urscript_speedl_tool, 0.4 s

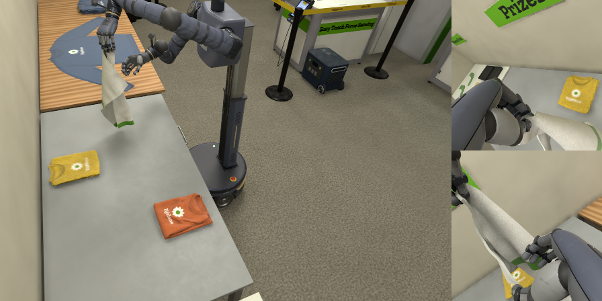R -423 822 1385, -19 41 -89, -97 5 23, 42, tips 15 20 124, 21 76 125, 4 79 125, -13 77 122, -27 79 109. L -503 684 1344, -2 100 -9, 25 9 96, 0, tips 10 -48 121, 18 -54 125, 2 -57 126, -12 -49 122, -27 -51 109. Base. Camera 2026, 6 69 72, 100 -8 0

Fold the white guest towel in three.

speedl(in_tool([0.003, 0.008, 0.127, 0.00, 0.00, 0.00]), a=5) # right
rq_move(153) # right
set_thumb([-0.001, -0.001, 0.000]) # right
set_index([0.000, 0.001, 0.000]) # right
set_middle([0.000, -0.005, -0.001]) # right
set_ring([0.000, -0.004, 0.000]) # right
set_little([0.000, -0.010, 0.001]) # right
speedl(in_tool([0.000, 0.000, 0.000, 0.00, 0.00, 0.00]), a=5) # left
rq_move(255) # left
set_thumb([0.000, 0.000, 0.000]) # left
set_index([0.000, 0.000, 0.000]) # left
set_middle([0.000, 0.000, 0.000]) # left
set_ring([0.000, 0.000, 0.000]) # left
set_little([0.000, 0.000, 0.000]) # left
set_base([0.000, 0.000, 0.000])
